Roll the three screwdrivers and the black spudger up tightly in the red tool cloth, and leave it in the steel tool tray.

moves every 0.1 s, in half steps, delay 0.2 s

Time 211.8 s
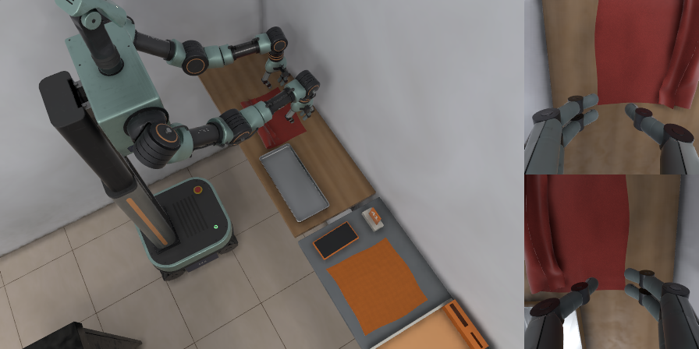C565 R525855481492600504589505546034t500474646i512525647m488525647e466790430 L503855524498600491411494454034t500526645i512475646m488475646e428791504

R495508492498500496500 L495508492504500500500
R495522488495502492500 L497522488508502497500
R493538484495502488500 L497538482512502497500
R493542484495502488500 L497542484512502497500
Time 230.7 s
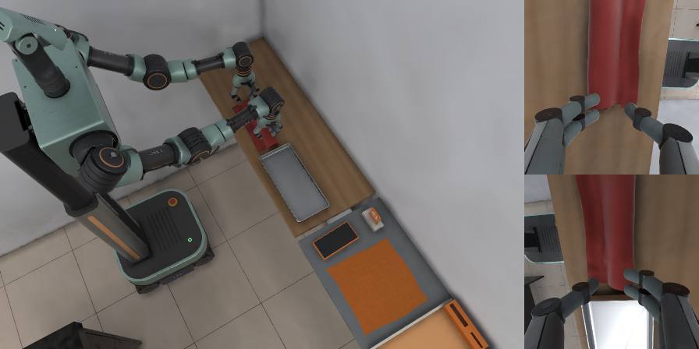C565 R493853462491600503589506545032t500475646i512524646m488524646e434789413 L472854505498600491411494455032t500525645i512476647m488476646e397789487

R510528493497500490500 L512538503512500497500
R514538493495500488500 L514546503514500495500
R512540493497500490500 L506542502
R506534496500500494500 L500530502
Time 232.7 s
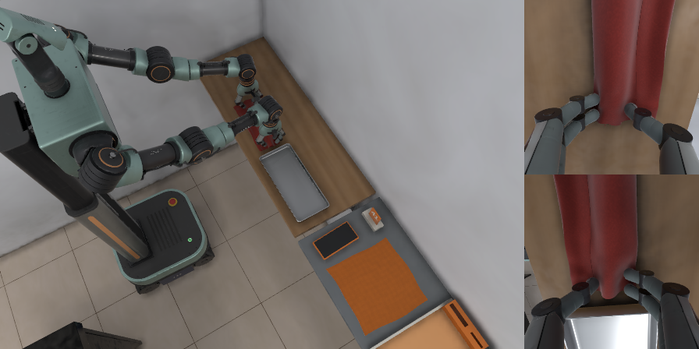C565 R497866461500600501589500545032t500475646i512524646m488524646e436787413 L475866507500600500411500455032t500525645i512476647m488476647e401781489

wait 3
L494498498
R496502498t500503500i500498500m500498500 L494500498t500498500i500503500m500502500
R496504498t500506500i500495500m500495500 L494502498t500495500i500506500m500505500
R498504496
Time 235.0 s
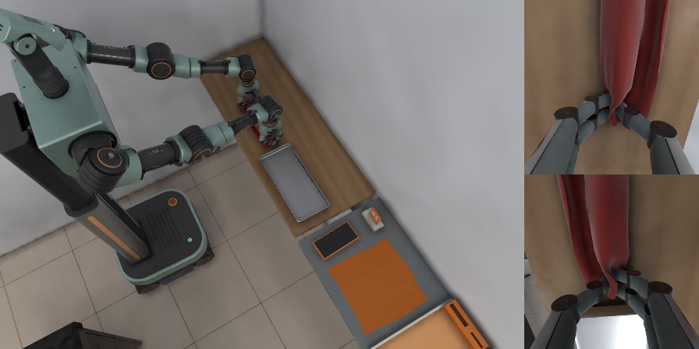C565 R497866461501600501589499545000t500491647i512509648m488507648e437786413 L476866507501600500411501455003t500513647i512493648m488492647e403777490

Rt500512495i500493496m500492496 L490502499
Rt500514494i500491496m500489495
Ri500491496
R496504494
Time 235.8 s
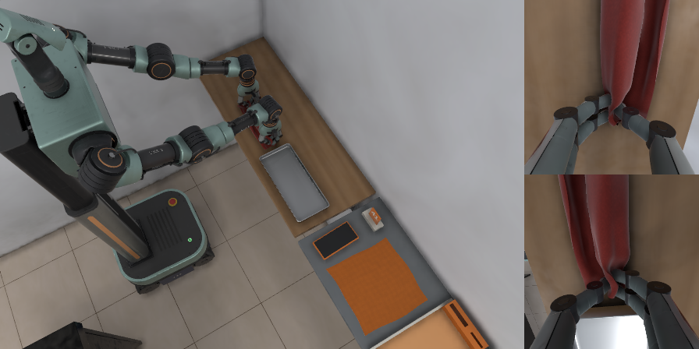C565 R497866461500600501589499545000t500492646i512507646m488507647e436787413 L476866507501600500411501455000t500511646i512494647m488493646e403778490

hold
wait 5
R498492494 L490492501
R498478494 L488480501
R498462496 L488464501502500502500
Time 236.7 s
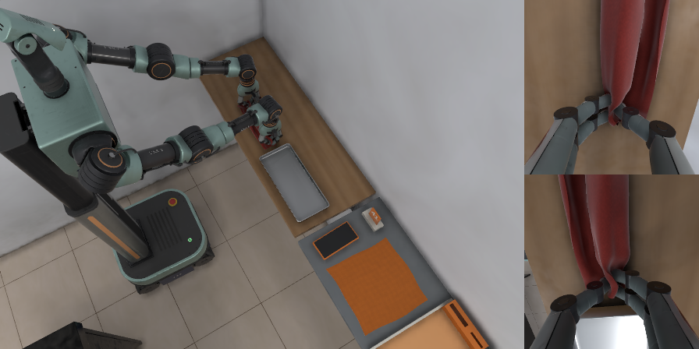C565 R497866461500600500589500545000t500492646i512507646m488507647e436787413 L476866507501600500411500455000t500510646i512494647m488493646e403778490

R496448498500500502500 L490450499
R498434498505500508500 L494440496496500500500
R500426500511500511500 L498434494488500499500
R502420502513502515500 L502426494484500499500
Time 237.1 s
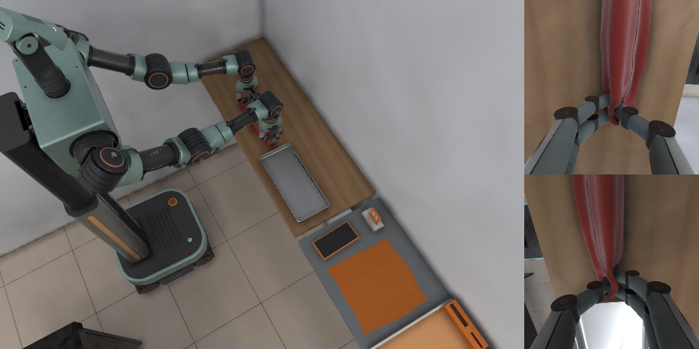C565 R497858461499600501589501545000t500493646i512507646m488507647e434789412 L474858507500600500411500455000t500510646i512494647m488494646e398787486

R502422502513502515500 L504422494484500499500
R502434502511500513500 L504418494484500499500
R498458500507500510500 L501426492486500499500
R498480498 L499444492490500499500
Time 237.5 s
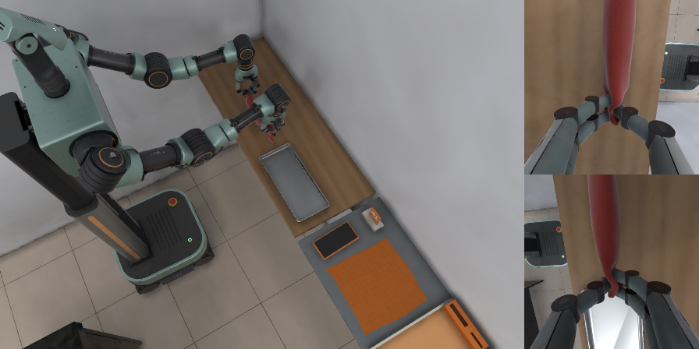C565 R498842462489599510590505544000t500493646i512507646m488507647e437788411 L475843505501599489411496455000t500510646i512494647m488494646e398786487

L500462494492500501500
L498482496m500507497
R498498500 L498494498498500500500
hold
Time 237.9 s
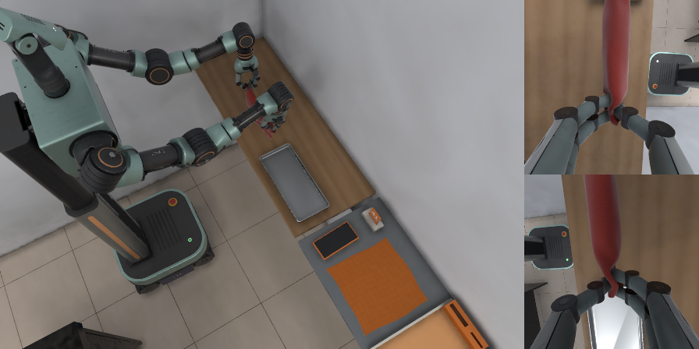C565 R498838462486598512589507544000t500493646i512507646m488507647e439786410 L476833504501598482411493455000t500510646i512494647m488494646e399784489

hold
hold
hold
hold
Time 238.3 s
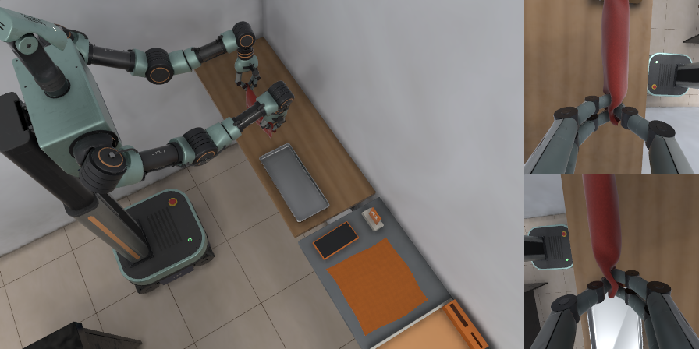C565 R498838462486598512589507544000t500493646i512507646m488507647e439786410 L476833504501598481411493455000t500510646i512494647m488494646e400784489

hold
hold
hold
hold
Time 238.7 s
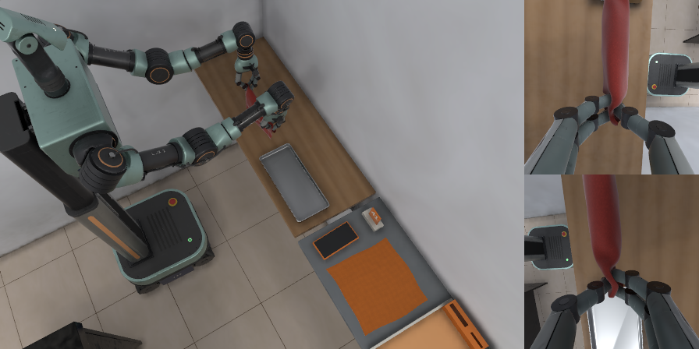C565 R498838462486598512589507544000t500493646i512507646m488507647e439786410 L476833504501598481411493455000t500510646i512494647m488494646e400784489

hold
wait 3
B500499500
hold
B500498500
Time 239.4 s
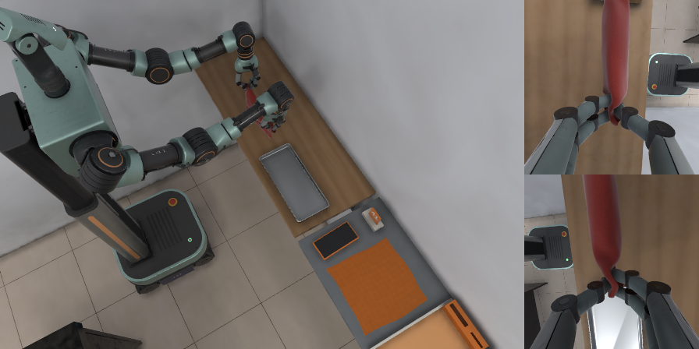C565 R498838462486598512589507544000t500493646i512507646m488507647e439786410 L476833504501598481411493455000t500510646i512494647m488494646e400784489

B500498500
B500497500
B500497500
B501497500
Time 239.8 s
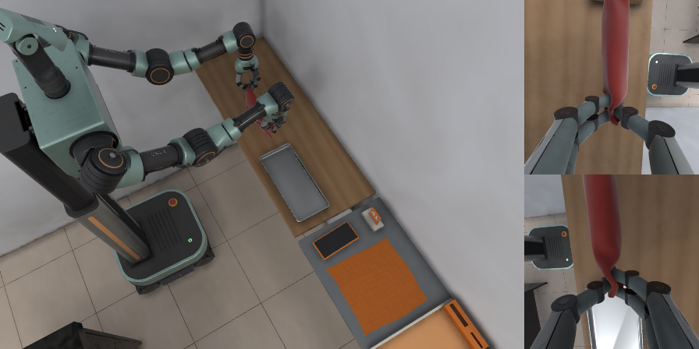C565 R498838461486598512589507544000t500493646i512507646m488507647e440786410 L476833503501598481411493455000t500510646i512494647m488494646e400784489

B501497501
B501496501
B500496500
B500495500
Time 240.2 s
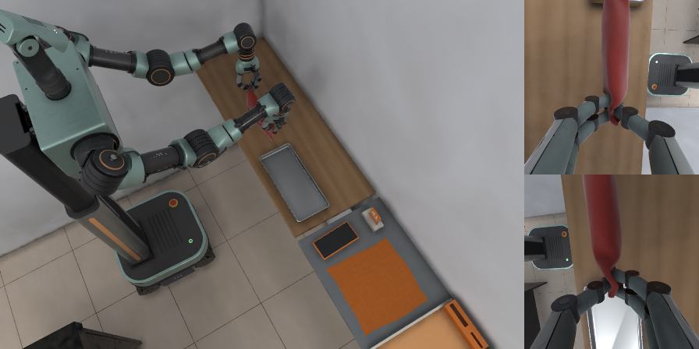C565 R499838460486598512589507544000t500493646i512507646m488507647e440786409 L477833502501598481411493455000t500510646i512494647m488494646e401784488

R496496496 B500495500
B501495500
B501495500
B500495501
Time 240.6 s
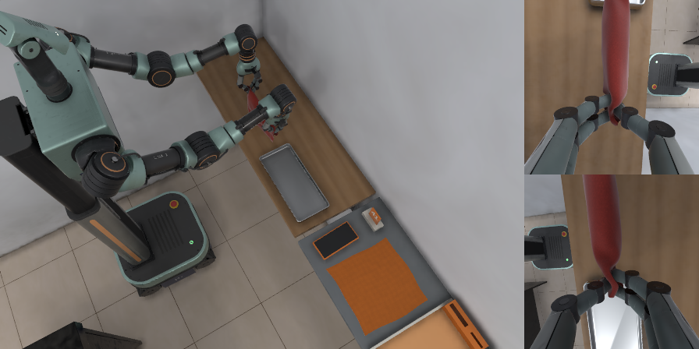C565 R500838458486598512589507544000t500493646i512507646m488507647e441786407 L478833501501598481411493455000t500510646i512494647m488494646e402784486

B500495501
B501495500
B501495500
B500495500
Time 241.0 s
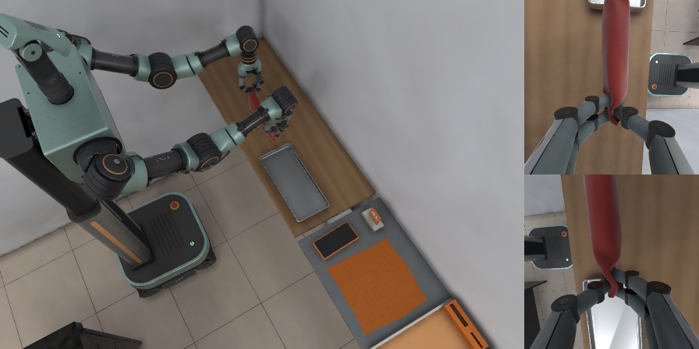C565 R501838457486598512589507544000t500493646i512507646m488507647e442786406 L479833499501598481411493455000t500510646i512494647m488494646e403784484

B500494500
B501494500
B501494501
B500495501
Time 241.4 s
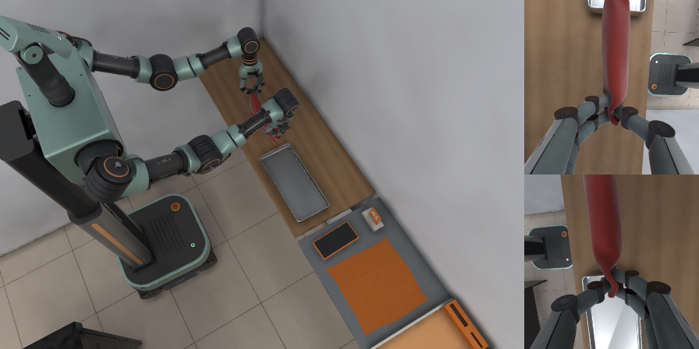C565 R502838455486598512589507544000t500493646i512507646m488507647e444786404 L480833497501598481411493455000t500510646i512494647m488494646e404784482

B500495500
B501495500
B501495500
B500495500
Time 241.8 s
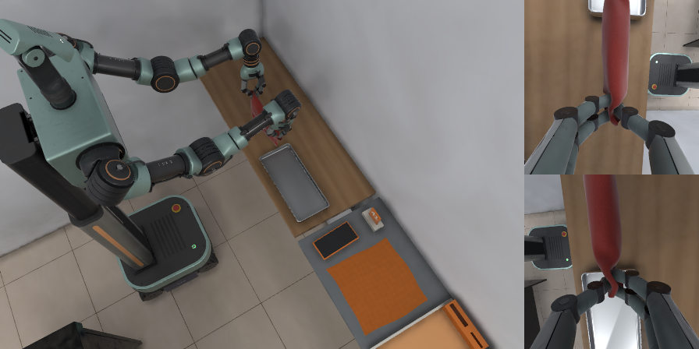C565 R503838453486598512589507545000t500493646i512507646m488507647e445786402 L482833495501598481411493455000t500510646i512494647m488494646e405784481

B500495500
B501495501
B501496501
B500496500
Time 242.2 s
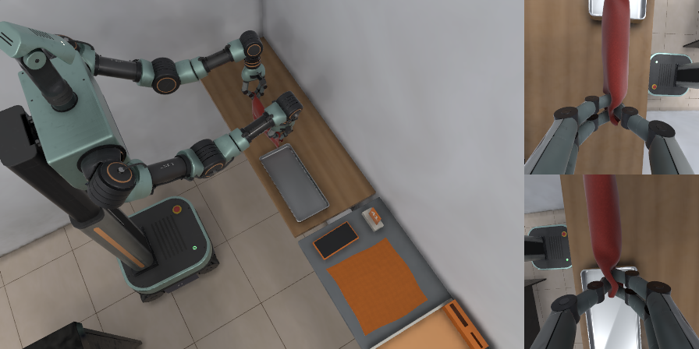C565 R505838452486598512589507545000t500493646i512507646m488507647e446786400 L483833493501598481411493455000t500510646i512494647m488494646e406784479

B500496500
B500496500
B501497500
B500497500
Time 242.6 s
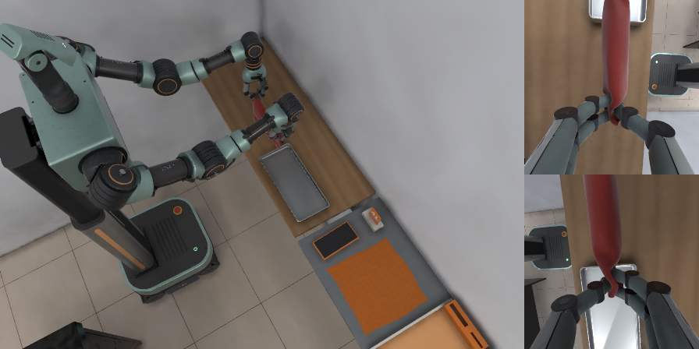C565 R505838450486598512589507545000t500493646i512507646m488507647e447786399 L484833492501598481411493455000t500510646i512494647m488494646e407784477

hold
B500498500
hold
B501499500
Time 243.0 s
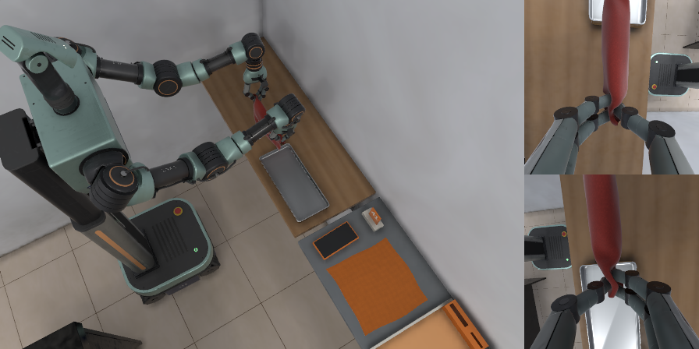C565 R506838449486598512589507545000t500493646i512507646m488507647e448786397 L484833491501598482411493455000t500510646i512494647m488494646e408784476

B500499500
hold
hold
hold
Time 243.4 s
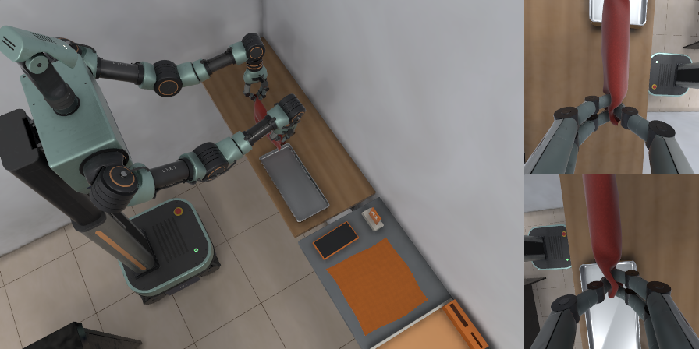C565 R506838449486598512589507545000t500493646i512507646m488507647e448786397 L484833491501598481411493455000t500510646i512494647m488494646e408784476

B500499500
hold
B500498500
hold
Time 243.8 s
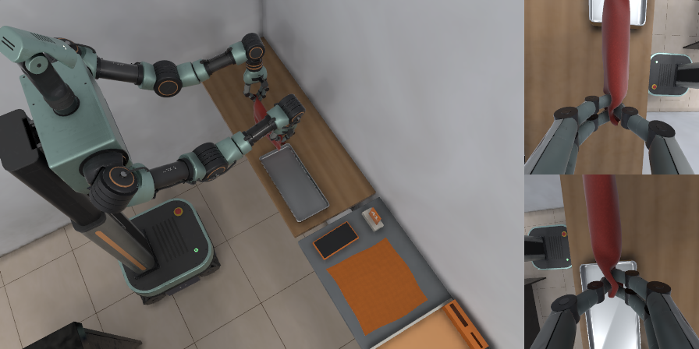C565 R506838449486598512589507545000t500493646i512507646m488507647e448786397 L484833491501598481411493455000t500510646i512494647m488494646e408784476

B501498501
B501497501
B500497500
B500497500
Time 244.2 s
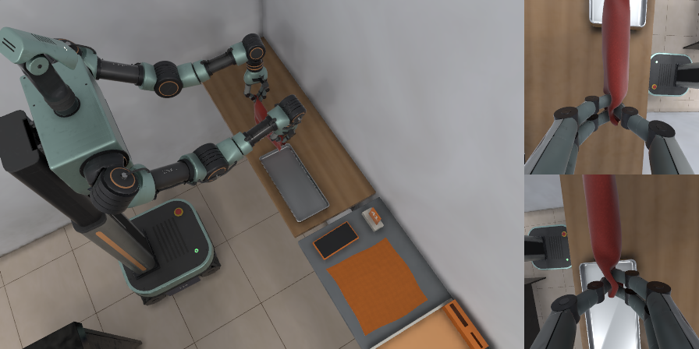C565 R507838448486598512589507545000t500493646i512507646m488507647e449786396 L485833490501598482411493455000t500510646i512494647m488494646e409784475

B500497500
B501496500
B501496500
B501495500
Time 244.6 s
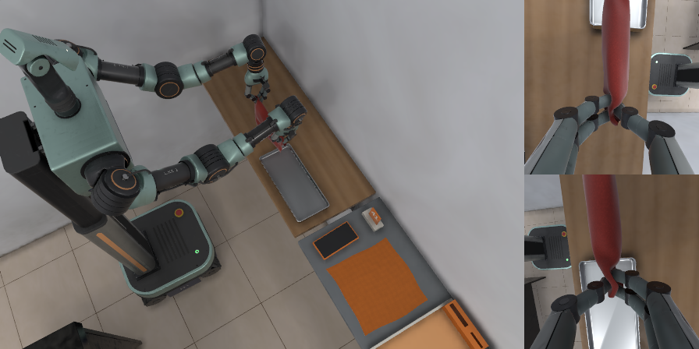C565 R508838447486598512589507545000t500493646i512507646m488507647e449786395 L486833489501598481411493455000t500510646i512494647m488494646e409784474

B500495500
B500495501
B500495501
B501495500
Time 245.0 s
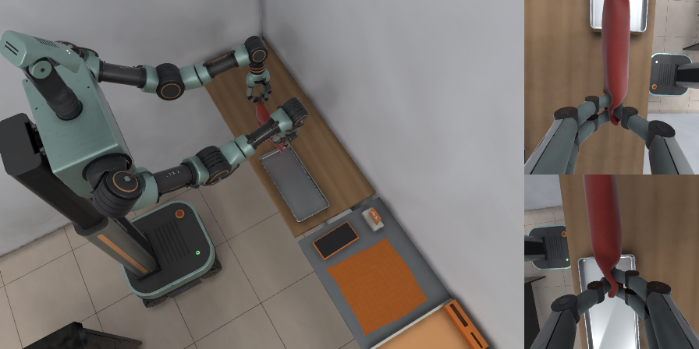C565 R509838446486598512589507545000t500493646i512507646m488507647e451786394 L487833487501598481411493455000t500510646i512494647m488494646e410784472

B501495500
B501495500
B500494500
B500494500
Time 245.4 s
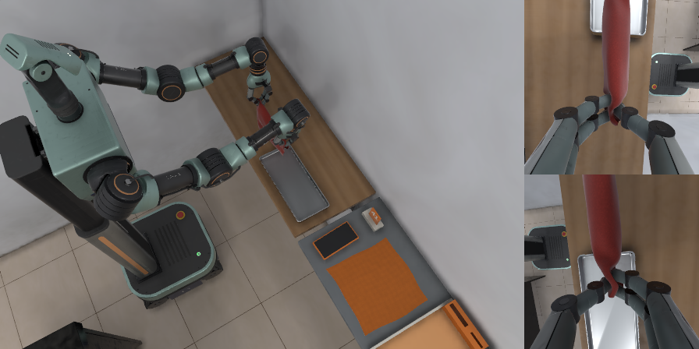C565 R510838444486598512589507545000t500493646i512507646m488507647e452786392 L488833486501598481411493454000t500510646i512494647m488494646e411784471

B500494501
L496496498 B501495501
B501495500
B501495500
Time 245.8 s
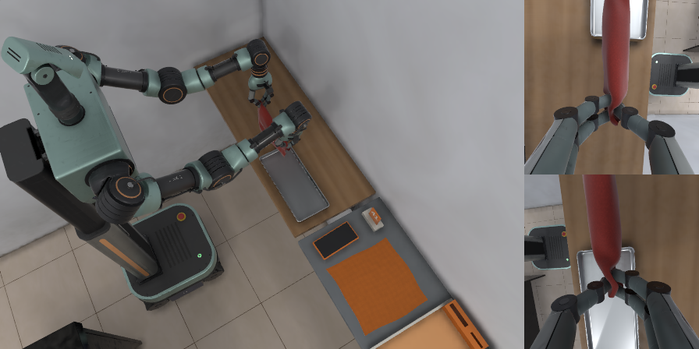C565 R511838442486598512589507545000t500493646i512507646m488507647e453786390 L489833484501598482411493454000t500510646i512494647m488494646e413784469

B500494500
B500494500
B500495500
B501496501
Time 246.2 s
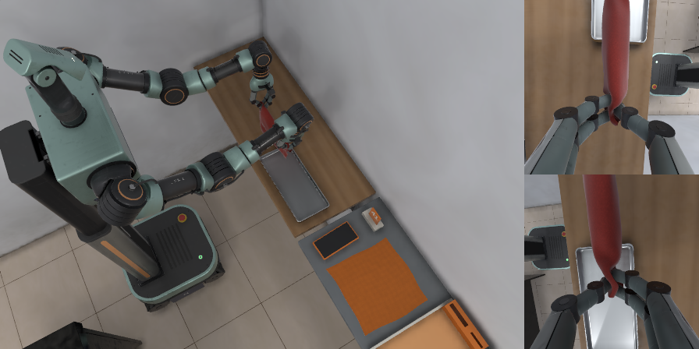C565 R512838440486598512589507545000t500493646i512507646m488507647e454786388 L490833482501598481411493454000t500510646i512494647m488494646e414783467

B501495501
B501495500
B500496500
B500496500
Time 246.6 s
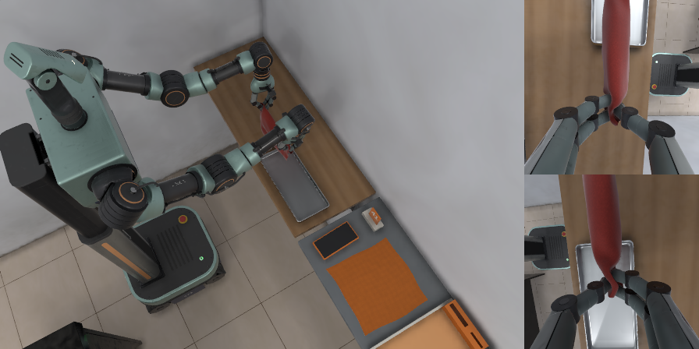C565 R513838439486598512589507545000t500493646i512507646m488507647e455786387 L491833481501598481411493454000t500510646i512494647m488494646e415783465

B500496500
B500497500
B500497500
hold
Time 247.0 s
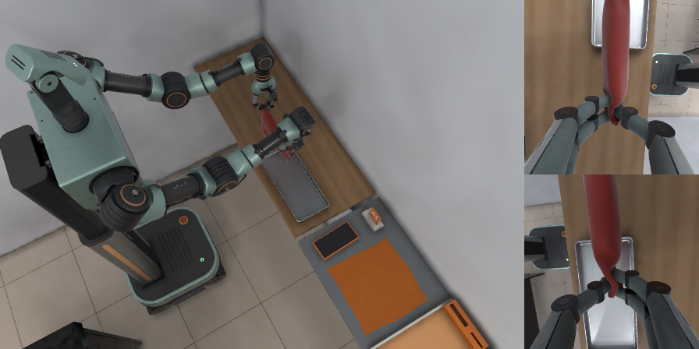C565 R514838437486598512589507545000t500493646i512507646m488507647e456786385 L492832479501598482411493454000t500510646i512494647m488494646e416784464

B501498501
B501498501
hold
B500499500
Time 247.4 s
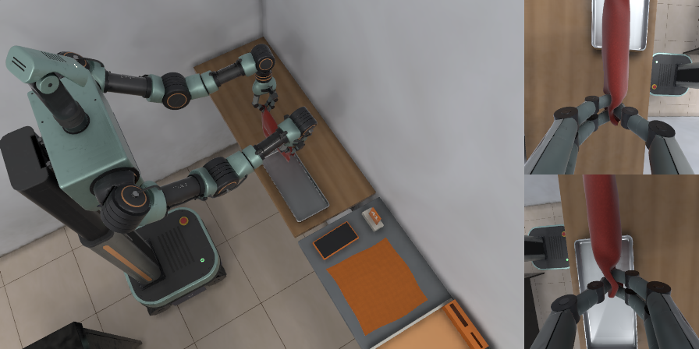C565 R515838437486598512589507545000t500493646i512507646m488507647e457786384 L493833478501598482411493454000t500510646i512494647m488494646e416783463

hold
hold
B500495500
B501484501
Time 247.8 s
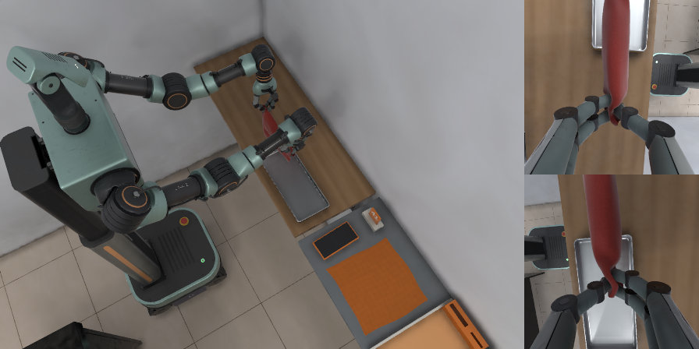C565 R515838436486598512589507545000t500493646i512507646m488507647e457786384 L493833478501598482412493454000t500510646i512494647m488494646e417784462

B503469502
B505456502
B506446502
B506441503
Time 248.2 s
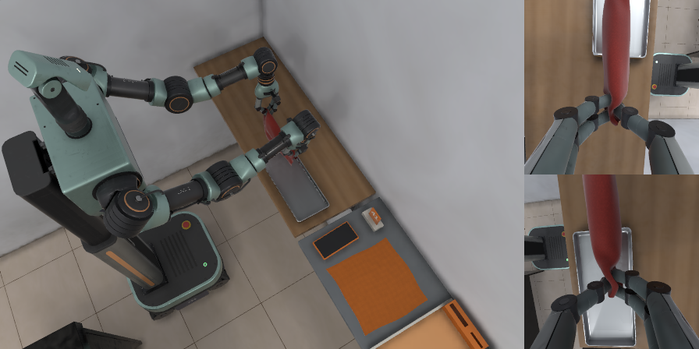C565 R519838431486598511589507546000t500493646i512507646m488507647e461786379 L496833473502598481412493454000t500510646i512494647m488494646e420783457

B506443504
B505449503
B504460502
B502472502
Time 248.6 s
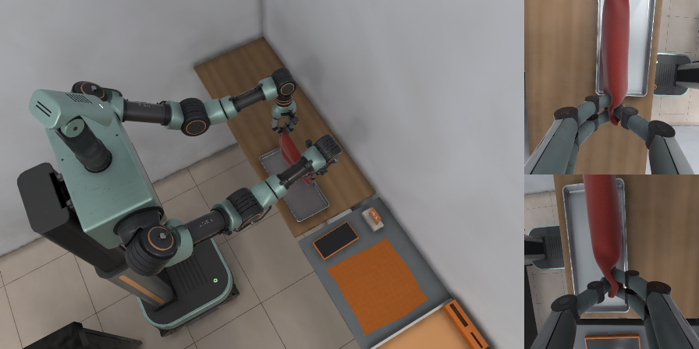C565 R534838410486598512588507547000t500493646i512507646m488507647e475786360 L511833451501598482412493453000t500510646i512494647m488494646e433783438

B501488501
hold
hold
hold
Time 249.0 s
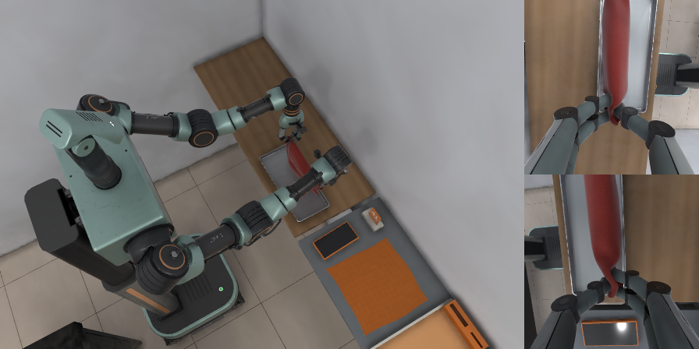C565 R539838402486598512588507547000t500493646i512507646m488507647e481786350 L516833443501598482412493453000t500510646i512494647m488494646e439784427

hold
hold
hold
hold
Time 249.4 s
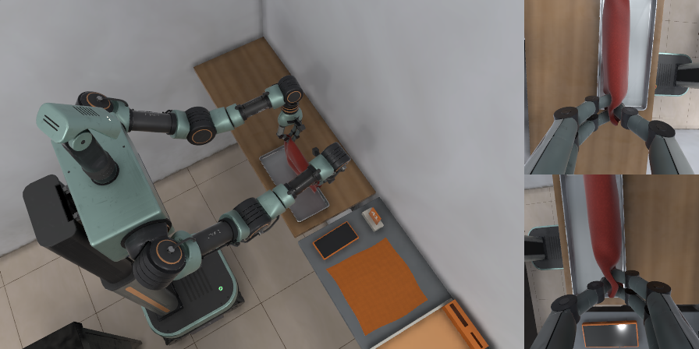C565 R538838404486598511588507547000t500493646i512507646m488507647e481786350 L515833445502598481412493453000t500510646i512494647m488494646e439784428

hold
hold
hold
hold
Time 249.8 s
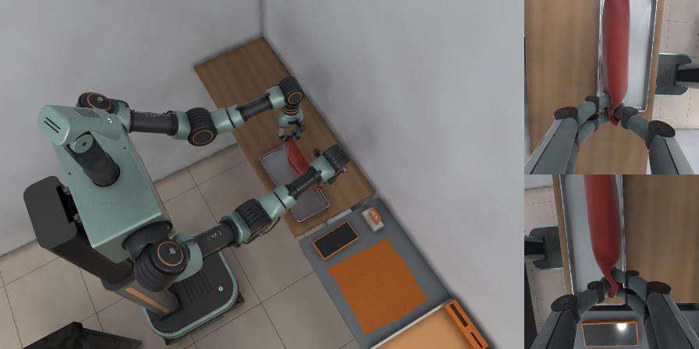C565 R538838403486598511588507547000t500493646i512507646m488507647e481786350 L515833444502598482412493453000t500510646i512494647m488494646e439783428

R500510496502500498500 L498508498502500498500
R502524494502500496500 L498522500
R501542492503498492500 L498540500504500496500
R499552490503498490500 L498554502506500494500
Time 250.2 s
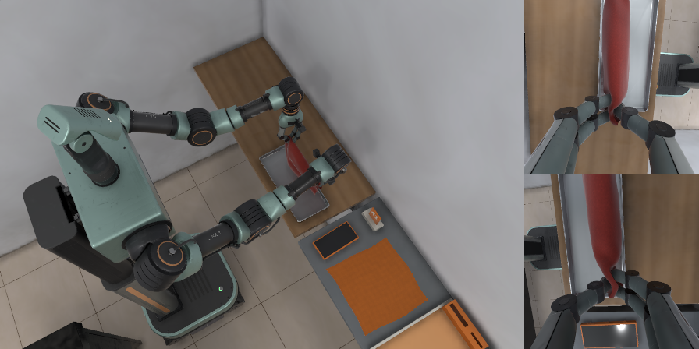C565 R539840403487598512588506547000t500493646i512507646m488507647e481786350 L515834445502598482412494452000t500510646i512494647m488494646e439784427

R489554485500498496500 L494562500505500492500
R481544481496500502500 L492558499
R470538480495500508500 L481550493500498500500
R464534481497500510500 L475540488496498506500
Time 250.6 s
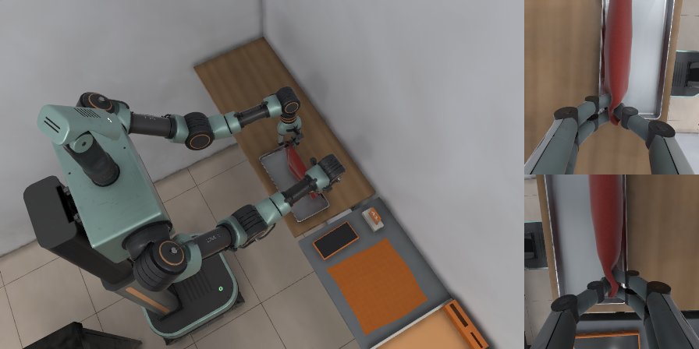C565 R538851401490599512588503548000t500493646i512507646m488507647e478791347 L515846445507599485412499452000t500510646i512494647m488494646e437788426

R462530479503500510500 L469536484495500510500
R464526479507500510500 L465530483495500508500
R473524482506500506500 L460528481490500503500
R483518489 L460528481488500499500
